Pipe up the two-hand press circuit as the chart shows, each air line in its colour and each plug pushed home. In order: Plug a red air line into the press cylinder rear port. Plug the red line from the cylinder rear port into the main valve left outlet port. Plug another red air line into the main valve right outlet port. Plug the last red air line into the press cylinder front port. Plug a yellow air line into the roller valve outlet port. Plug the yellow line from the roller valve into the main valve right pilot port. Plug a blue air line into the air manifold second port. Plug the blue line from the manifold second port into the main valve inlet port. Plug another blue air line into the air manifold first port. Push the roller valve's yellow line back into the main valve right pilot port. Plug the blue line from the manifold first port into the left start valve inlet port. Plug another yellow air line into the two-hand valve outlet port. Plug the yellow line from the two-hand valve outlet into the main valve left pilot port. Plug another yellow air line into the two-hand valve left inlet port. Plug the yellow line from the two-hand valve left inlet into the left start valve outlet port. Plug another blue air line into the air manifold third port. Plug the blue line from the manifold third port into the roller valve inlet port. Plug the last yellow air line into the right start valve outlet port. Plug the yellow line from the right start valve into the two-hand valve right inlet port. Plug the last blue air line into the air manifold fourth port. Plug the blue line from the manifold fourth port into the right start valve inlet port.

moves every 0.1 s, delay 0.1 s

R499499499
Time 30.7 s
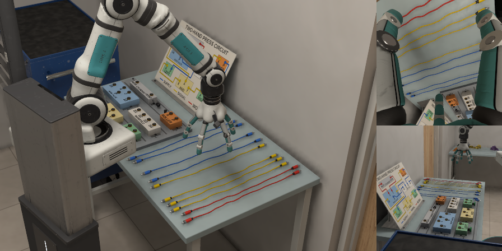C534 R522782649500600500430500571158t500410647i585472647m553573647r447573647l415472647e453647628

R497495491500503500500t500504500i496501500m498497500r502497500l504501500
R493489478499507500500t500507500i493502500m496494500r504494500l507502500
R490501470495511506500t500510500i491503500m494492500r506492500l509503500
R491525469491515515500t500510500i490503500m494491500r506491500l510503500
R495541475487516520500t500509500i490504500m494491500r506491500l510504500
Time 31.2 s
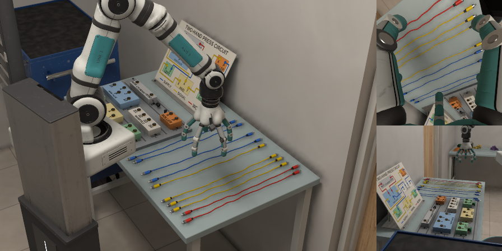C534 R517784637489599494443499582143t500420647i576475647m547564647r453564647l424475647e457648627

R498545481485514520500t500507500i490504500m494491500r506491500l510504500
R497545485483512518500t500505500i490504500m493491500r507491500l510504500
R496544486482510516500t500505500i490503500m493491500r507491500l510503500
R496543487482509514500t500506500i489503500m493491500r507491500l511503500
R495541487483508512500t500507500i489503500m493491500r507491500l511503500
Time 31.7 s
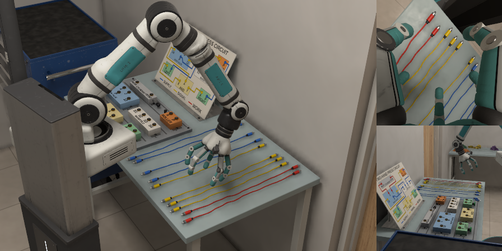C534 R515809628453583471462511592115t500430647i561480647m537551647r463551647l439480647e488672634

R495539487484507510500t500508500i489503500m493491500r507491500l511503500
R496534488489505507500t500509500i489504500m493491500r507491500l511504500
R497527490495503504500t500509500i489504500m493490500r507490500l511504500
R497516494499501502500t500509500i489504500m493490500r507490500l511504500
R498506498t500509500i489504500m493490500r507490500l511504500
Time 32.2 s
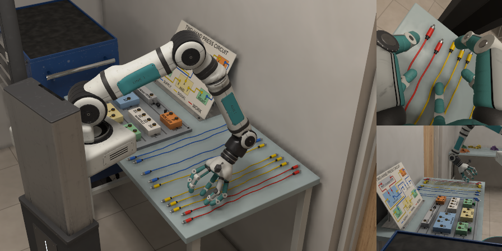C534 R513825622440571462468522592084t500443647i545485647m527538647r473538647l455485647e501692635

Rt500510500i488504500m493490500r507490500l512504500
Rt500511500i488504500m493490500r507490500l512504500
Rt500511500i488504500m493490500r507490500l512504500
Rt500511499i488504499m493490499r507490499l512504499
Rt500511499m496495499r504495499
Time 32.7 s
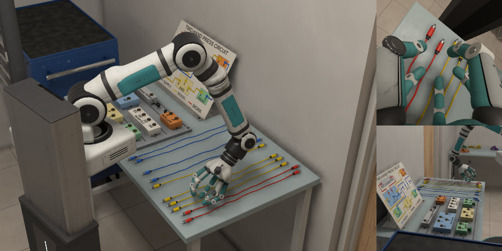C534 R513825622440571462468522592051t500459647i529491647m517524647r482524647l471491647e501692635

R499498499t500511500i494502500m496495500r504495500l506502500
Rt500512500i496501500m497496500r503496500l504501500
Rt500511500
Rt500505498i491503496m495493496r505493496l509503496
Rt500501500i499500500m500499500r500499500l501500500
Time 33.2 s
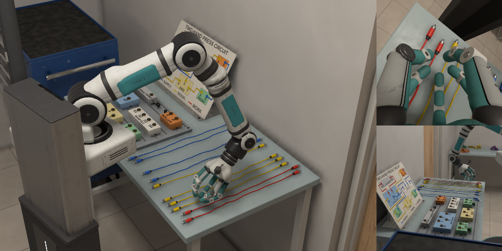C534 R513825622440571462468521592030t500475646i521493646m513518646r487518646l479493646e501692635

R497501499t500502500
R491507495t500504499i496501498m497496498r503496498l504501498
R485512491t500499501i502499501m501501501r499501501l498499501
R483514490t500501501
R485514491t500504499i495502498m497496498r503496498l505502498
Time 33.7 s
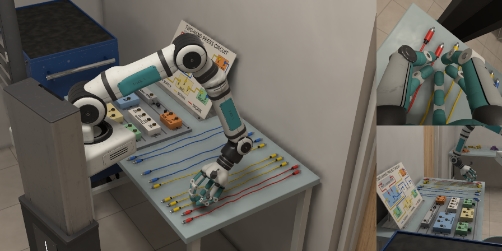C534 R508830619440571463468521592027t500475647i520493646m512516646r488516646l480493646e502694634

R489513493t500502500i502499501m501502501r499502501l498499501
R492512495
R494509497i504499502l496499502
R496506498
R496505499499500500500r495504502l494500502
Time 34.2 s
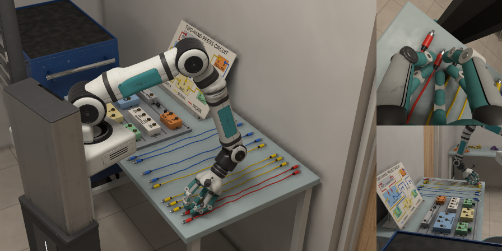C534 R505835617441571463468522592025t500478646i521493647m513518647r492515645l484493645e503696633

Rl492500503
Rr492506503l491501503
R497504498r491506504l490501504
R497503498r490507504l488501504
R498501499r489508504l487501504
R500500499r489508504l487501504
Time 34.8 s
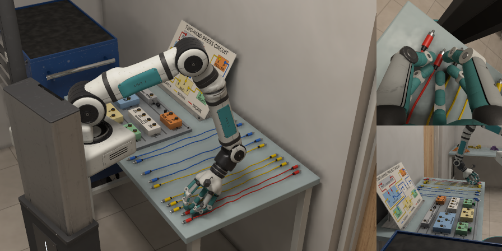C534 R505835617441571462468522592026t500478646i521493647m513518647r490515645l483493645e503696633

Rr489508504l487501504
Rr489508504l487500504
Rr489508505l487499505
R500502500r489508505l486499505
Rt500502500i497501500m498498500r495503503l495500503
R501503500t500506500i494502500m496495500r500498502l502501502
R502504501t500509500i491503500m494492500r503495501l506502501
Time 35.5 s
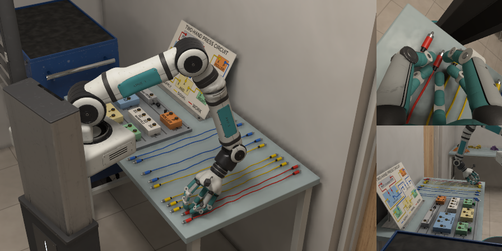C534 R505834617440571462468522592024t500479647i519494647m512516647r490516646l483494646e503696633

R501504501t500510500i494502500m497495500r504492501l507503501
R500503501t500505500i494502499m496495499r500496501l503502501
R500502500t500504500i495501499m497496499r500496501l502502501
R500502500t500504498i493502497m495494497r501495498l504503498
R501502501t500507496i491503495m493492495r502493496l507504496
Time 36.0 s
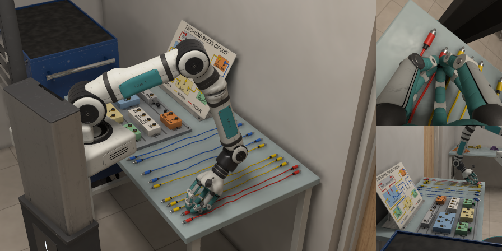C534 R506835617440571462468522592009t500487647i511496647m508510647r495510646l490495646e504698634

R501503501t500507496i491503495m493492495r502493496
Rl506504496
hold
hold
R500499500
R499494500
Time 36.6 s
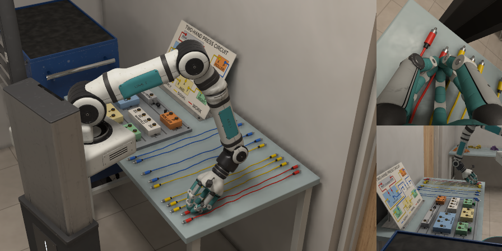C534 R506836617440570462468522592006t500488647i509496646m507508647r496509645l491495646e504698634

R499485500
R499471500t500500501i501500501m499500500r498500501l498501501
R499466500t500502499i499501499m497497498r500498499l501502499
R499478500t500506497i493503496m494493495r503493496l507504496
Rt500502499i499501500m499499499r501497500l502502500
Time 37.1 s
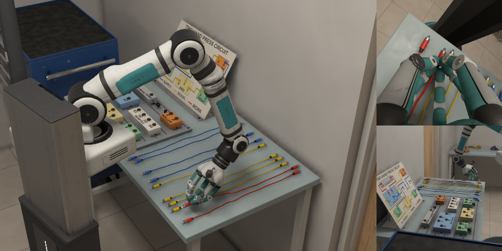C534 R506824617441571462468522592007t500488647i510496646m507509647r494510646l489496647e499688633

hold
Rl502502500
Rr501496499
Rr501496498
R500496500500499499500r501495498l503503498
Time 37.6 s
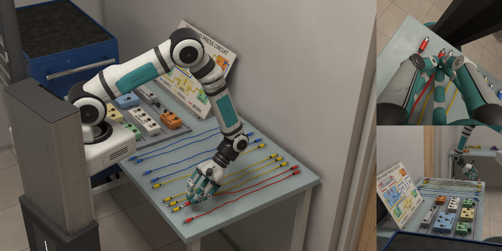C534 R506824617440571462468522592009t500487647i511496647m507510647r493510648l489495648e499688633

R506482504501499496500l504503497
R511465509501498492500r501495497
R515451513501498488500r501494497l504504497
R517444515501499485500
R519441516501499483500r501494497l504504497
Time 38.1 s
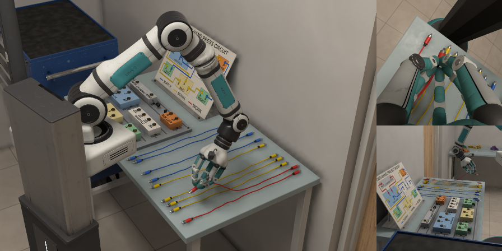C534 R513804623455581462469526591008t500488647i511496647m507510647r494510647l489495647e485669634

R519440516502499482500l505504497
R519440516503499481500l505505496
R519440515503500481500r501493496
R519440515504501481500
R519440515505501480500
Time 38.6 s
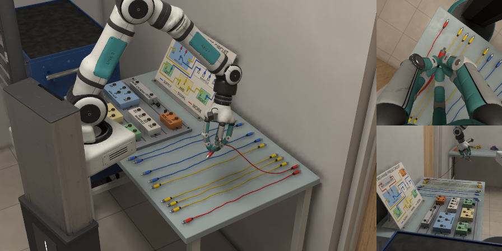C534 R525771632488593466480531593008t500488647i511496647m508510647r494509647l489496647e457649630

R519440516505501480500r501493497l505506497
R518441518505501481500t500502499
R513446526506499482500r501492497l506506497
R506454536506496484500
R495470547505493488500
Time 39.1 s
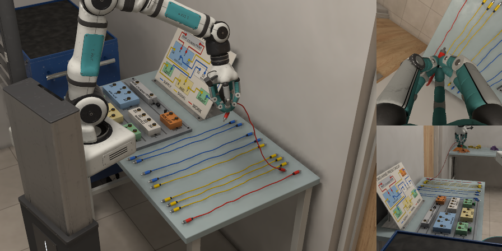C534 R534741646522595476488527596008t500488647i511497647m508510647r494510647l490496647e434642624

R485486556504490493500l506507496
R479496560503488495500r501491496
R478500560503488496500
R477501560504489497500
R477501559505490497500
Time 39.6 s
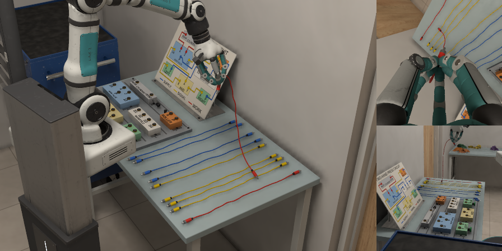C534 R524737679536592488472523593008t500488647i511497647m508510647r494509647l490496647e430642626

R477501559505490497500l507507495
R477500559505490497500r501490495
R478500560506491497500l507508495
R478501560506491498500
R478501559506492498500r501490495
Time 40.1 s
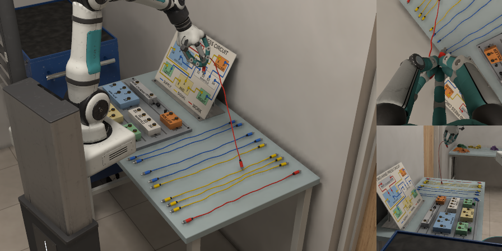C534 R512737714543590503457517589008t500488647i511497647m508510647r494509647l490496647e432643633

R478501559507493498500
R477504558507493499500
R476509557506494500500r501489495
R476517555505495500500
R475524552504495500500
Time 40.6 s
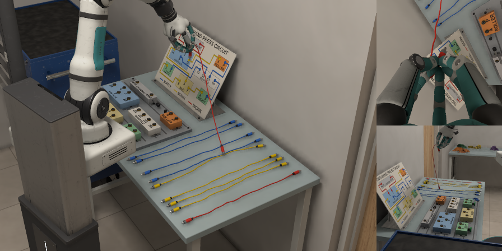C534 R499742747544588517448509585008t500488647i511497647m508510647r494509647l490496647e435647649

R475530549503495501500l507509494
R474534546502496502500r501489494
R474536546502496501500
R474536546503496501500r501488494
R474536545504497501500l507509495
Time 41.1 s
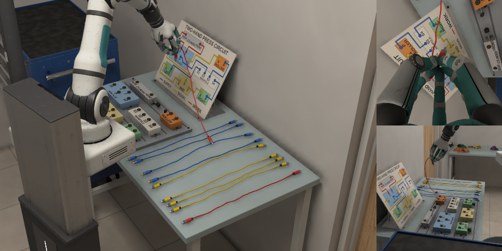C534 R484760774541588524441505581008t500488647i511497647m508510647r494509647l490496646e436659671

R475536545504497501500r500488494
R474536545505497501500
R474536546506498501500
R474535545506498501500
R475536545506498501500l507510494
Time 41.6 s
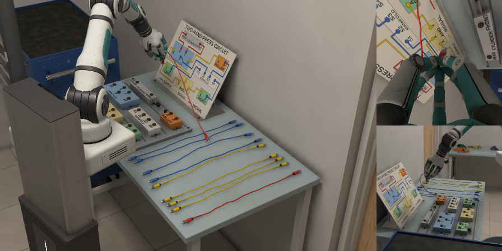C534 R469779801538587533438498578008t500488647i511497647m508510647r494509647l490496647e433677690

R475536545507498501500
R474536545508498502500r500487494
R472536542509497502500
R469537537508497501500l507510495
R467534525506497501500
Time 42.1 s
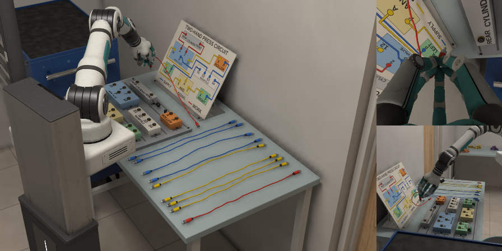C534 R453799826534583545435486575008t500488647i511497647m508510647r494509647l490496647e427704704

R467530512504497501500
R470523502501497501500r500486494
R476518497499497501500
R487509497l507510494
R497502498500499500500
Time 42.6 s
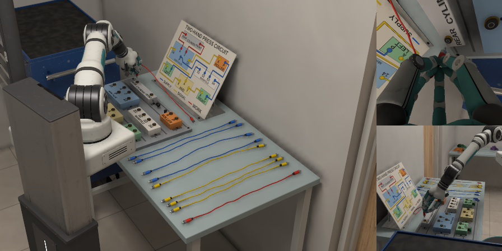C534 R439811829531582548432484572008t500488647i511497647m508510647r494509647l490496647e421714707

R500498498
Rr500486493
hold
Rl507511494
hold
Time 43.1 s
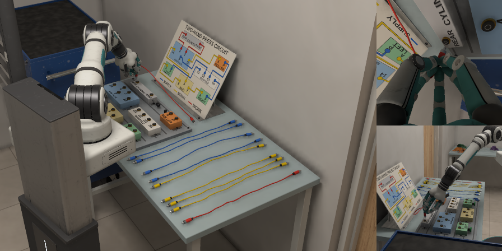C534 R439811829531582548432484571008t500488647i511497647m508510647r494509647l490496647e421714707

hold
R501498497
Rr500485492
hold
hold
R502503495504500499500l508511493
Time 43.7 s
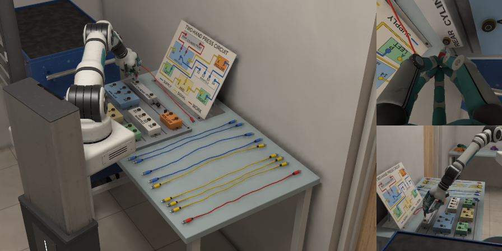C534 R439811829531582548432484571008t500488647i511497647m508510647r494509647l490496647e421714707

R501508492506499498500
R500508496504498499500
R500506502
R501505502
R500503498
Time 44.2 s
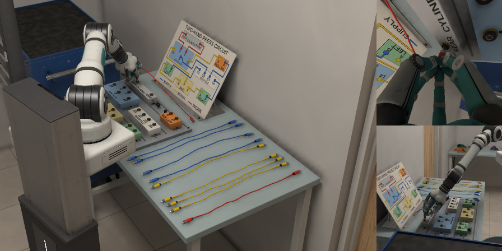C534 R440815829531579553430481569008t500488647i511497647m508510647r494509647l490496647e422714707

R500503496l508512493
hold
hold
Rr501484492
hold
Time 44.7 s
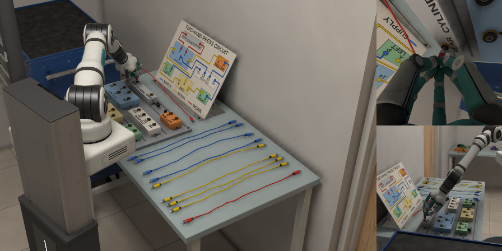C534 R440815828531579553430481569008t500488647i511497647m508510647r494509647l490497647e421714707

R500499497
R500495497
R500492498l508512494
R500489498
R500491498
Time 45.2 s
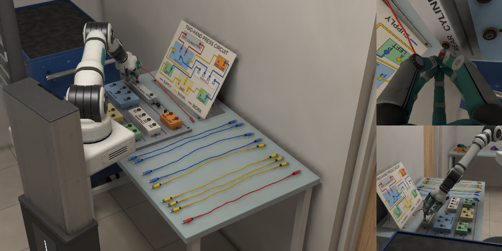C534 R440813828531579553430481569008t500488647i511497647m508510647r494509647l490497647e421711706

hold
hold
Rr501483491
Rl508512493
hold
R500501497
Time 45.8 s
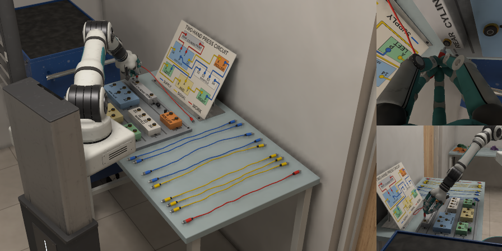C534 R440812828531579553430481569008t500488647i511497647m508510647r494509647l490497647e421711706

R500504497500500501500
R501506501
R501506504
R501505502
R500504498
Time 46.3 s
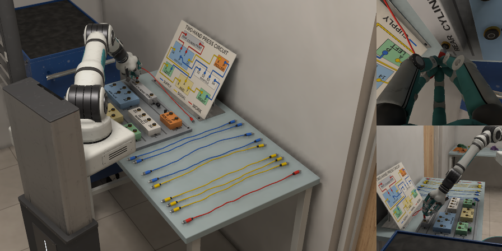C534 R440815829530579553430481569008t500488647i511497647m508510647r494509647l490497647e422715707

hold
R500502497r501482491
Rl508513493
hold
hold
R500498497
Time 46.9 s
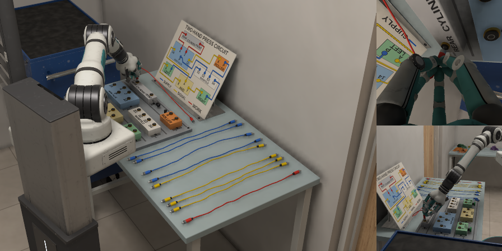C534 R440816829530579553430480569008t500488647i511497647m508510647r494509647l490497647e422715707

R500494497
R500491498
R500489499
R500493498
Rl509513492
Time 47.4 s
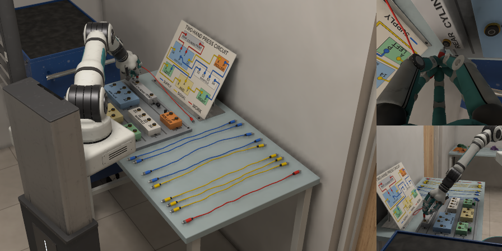C534 R440813829530579553430481569008t500488647i511497647m508510647r494509647l490497647e422712706

hold
Rr502482490
R500498498501500500500
R500501496503499502500
R500504495503499503500
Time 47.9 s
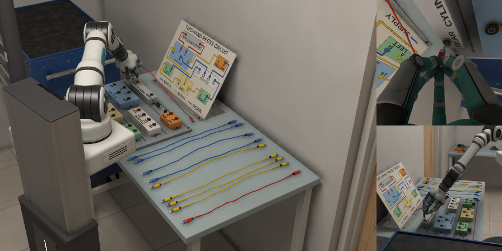C534 R440813829530579553430480569007t500488647i511497647m508510647r494508647l490496647e422712706

R501505499
R501505503
R500505501
R500505498l509514492
hold
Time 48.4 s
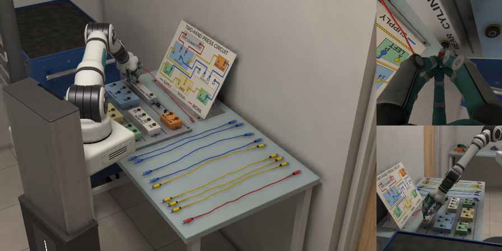C534 R440815830528578556430477568008t500488647i511497647m508510647r494508647l490496647e423713707

R500504497500500500500
hold
hold
R501500497
R501497496
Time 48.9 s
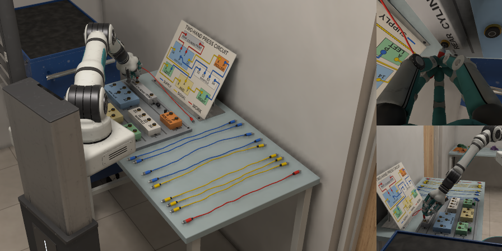C534 R440815830528578556430476568008t500488647i511497647m508510647r494508647l490497647e423713707

R500493497r502482489
R500490498
hold
R500496498
hold
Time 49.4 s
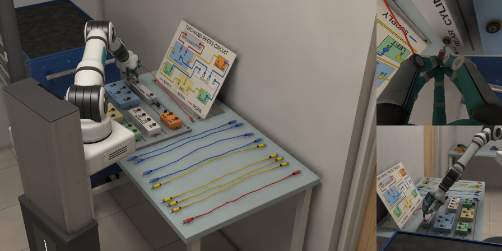C534 R440813829528578556430477568007t500488647i511497647m508510647r494508647l491497646e423711706

hold
R499501495501501500500
R499504493
R500505497501501501500
R501505502
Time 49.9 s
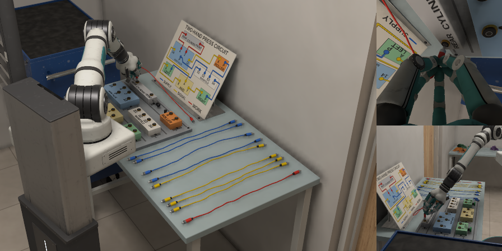C534 R440814828528578556431475568007t500488647i511497647m508510647r494508646l491497646e422711706

R501505502
R500504498r501482490l508515493
hold
hold
hold
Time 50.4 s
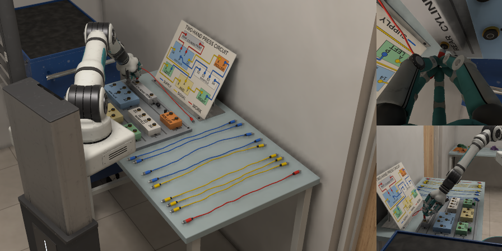C534 R440816829528578556432475568008t500488647i511497647m508510647r494509647l490497647e423712707

R500498498
R500494498r502481489l508514492
R500490498
R500489498
R500493498
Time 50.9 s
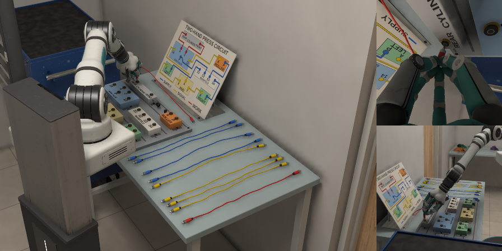C534 R440813829528578556432475568008t500488647i511497647m508510647r494509647l490497646e423710706

Rr501480489
hold
hold
R500502496501501500500l508514493
R499505495502502500500
R500506500
